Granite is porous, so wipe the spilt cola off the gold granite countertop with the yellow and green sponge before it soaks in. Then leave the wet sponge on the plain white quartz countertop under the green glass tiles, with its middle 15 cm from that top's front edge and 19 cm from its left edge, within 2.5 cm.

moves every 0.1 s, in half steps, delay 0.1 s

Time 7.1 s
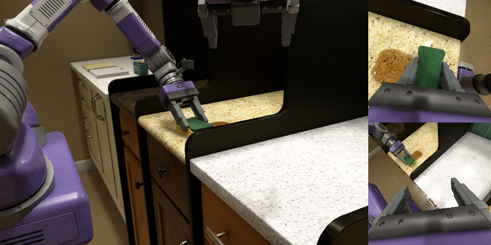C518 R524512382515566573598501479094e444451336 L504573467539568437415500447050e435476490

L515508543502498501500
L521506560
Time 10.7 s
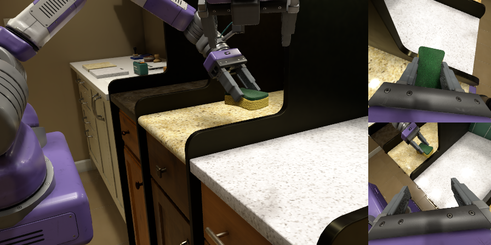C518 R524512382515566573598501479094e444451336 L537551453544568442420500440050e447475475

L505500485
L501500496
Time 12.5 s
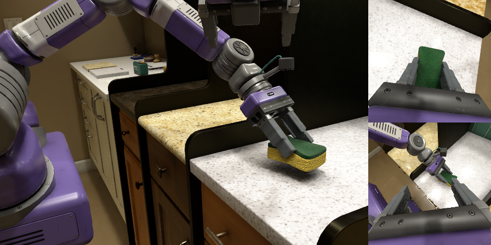C518 R525512382515566573598501479094e444451336 L553568402546568443422500437050e464486450

L507526479
L502522488
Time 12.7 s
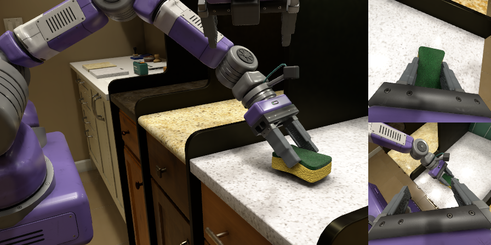C518 R524512382515566573598501479094e444451336 L554571399545569443422500437050e466489448

L501512496
hold
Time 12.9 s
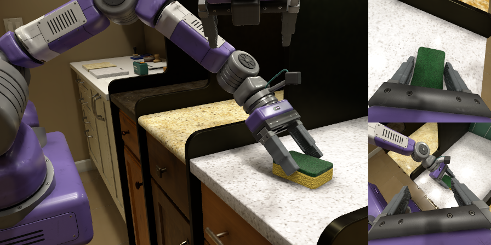C518 R525512382515566573598501479094e444451336 L554573398546569443422500437076e467491447

hold
hold
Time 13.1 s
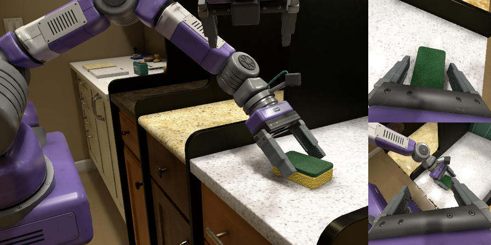C518 R524512382515566573598501479094e444451336 L554573398546568443422500437087e467492447

hold
hold
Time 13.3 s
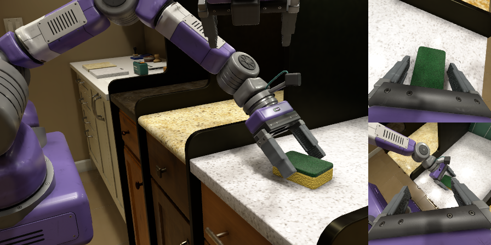C518 R524512382515566573598501479094e444451336 L554573398546568443422500437087e467492448

L497488501500498500508
L494474504
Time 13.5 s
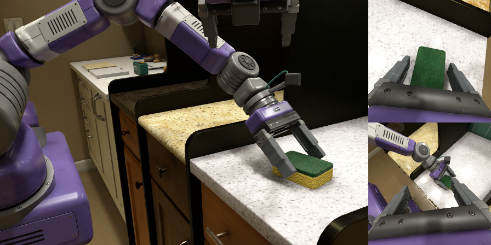C518 R525512382515566573598501479094e444451336 L554573398546568443422500437087e467492448

L487454514
L478440526
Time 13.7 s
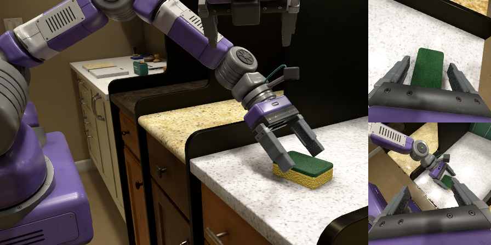C518 R525512382515566573598501479094e444451336 L553569399546568444423500437087e466489448

L473432535
L468434538
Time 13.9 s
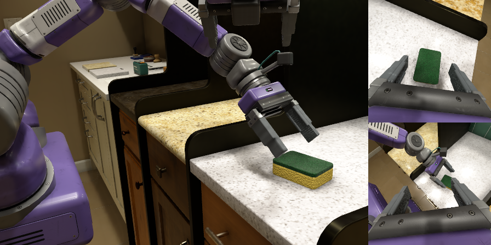C518 R525512382515566573598501479094e444451336 L550562402546568444423500437094e462484449

L465436539
L467444539500502500500
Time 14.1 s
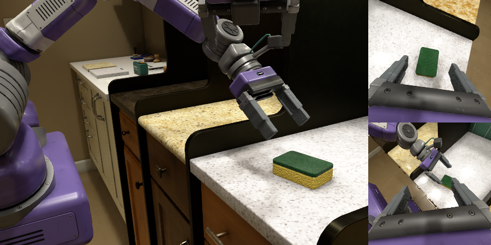C518 R524512382515566573598501479094e444451336 L547555407546568444423500436094e458477452

L475460529
L485476518
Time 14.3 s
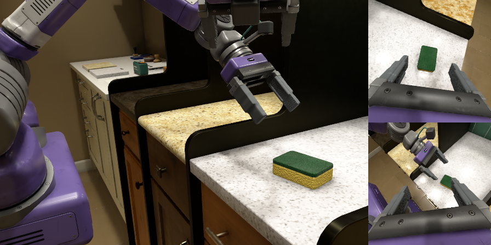C518 R524512382515566573598501479094e444451336 L544550410546568443422500437094e453472454

L493488508
L499496502
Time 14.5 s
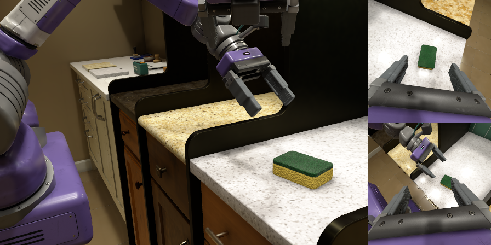C518 R524512382515566573598501479094e444451336 L542547412546568443422500437094e450470455

hold
hold
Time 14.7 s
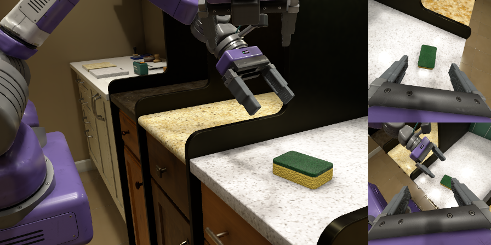C518 R524512382515566573598501479094e444451336 L542547412546568443422500437094e450470456

hold
hold
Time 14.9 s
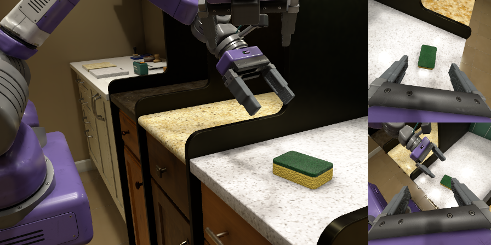C518 R524512382515566573598501479094e444451336 L542547412546568443422500437094e450470455

hold
hold
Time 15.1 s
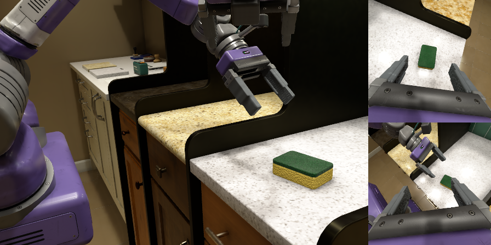C518 R524512382515566573598501479094e444451336 L542547412546568443422500437094e450470455

hold
hold
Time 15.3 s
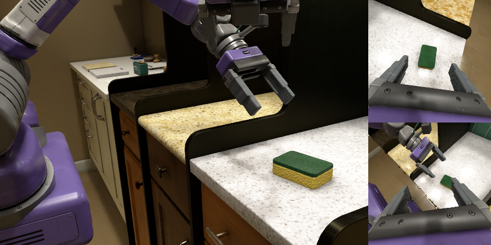C518 R524512382515566573598501479094e444451336 L542547412546568443422500437094e450470455

hold
hold
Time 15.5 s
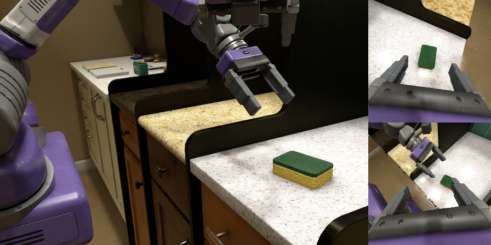C518 R524512382515566573598501479094e444451336 L542547412546568443422500437094e450470455

hold
hold
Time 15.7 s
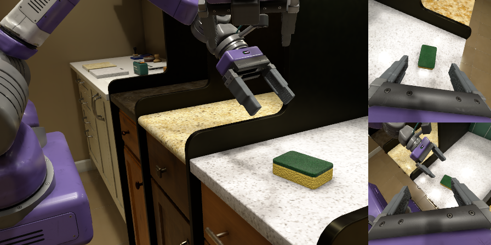C518 R524512382515566573598501479094e444451336 L542547412546568443422500437094e450470455

hold
hold
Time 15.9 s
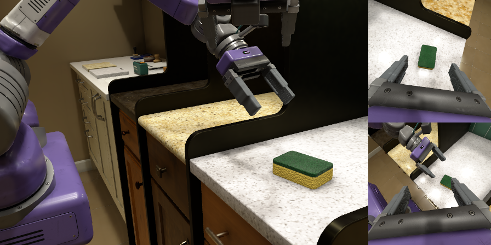C518 R524512382515566573598501479094e444451336 L542547412546568443422500437094e450470455

done
